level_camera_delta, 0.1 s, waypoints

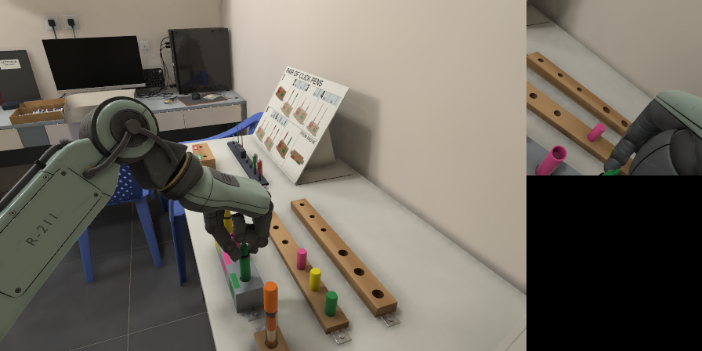R -38 339 410, 7 100 2, 94 -8 32, 2, tips 18 42 149, 22 71 151, 8 53 76, -13 51 68. Camera 450, -1 45 89, 100 2 0

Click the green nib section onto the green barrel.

R500500500500501500501t500498500i500502500m500499501r500500500
